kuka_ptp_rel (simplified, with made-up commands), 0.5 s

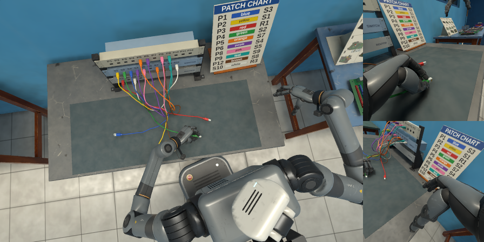R joints -52 50 53 138 97 -70 -3, 309 -419 224, -7 29 -95, 98 18 -2, 96, tips 17 -13 122, 29 106 123, 6 107 125, -18 107 121. L joints 2 44 -42 102 -86 35 142, 358 4 20, -24 -51 -83, -67 70 -24, 5, tips 17 -36 124, 24 -57 125, 6 -58 125, -13 -41 64. Torso joints 677. Base. Camera 231 141 1196, 20 -8 -98, -40 -92 0

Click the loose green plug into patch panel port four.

R: PTP_REL {A1 -0.08, A2 -0.10, A3 0.07, A4 0.15, A5 -0.02, A6 0.00, A7 0.01}
L: PTP_REL {A1 0.81, A2 1.74, A3 0.23, A4 2.61, A5 -1.00, A6 0.21, A7 3.23}
L: GRIP(0.0)
L: SET_index({index_x 0.1, index_y 1.3, index_z -1.5})
L: SET_middle({middle_x 0.0, middle_y 1.4, middle_z -0.8})
L: SET_ring({ring_x -0.1, ring_y -0.1, ring_z -5.8})
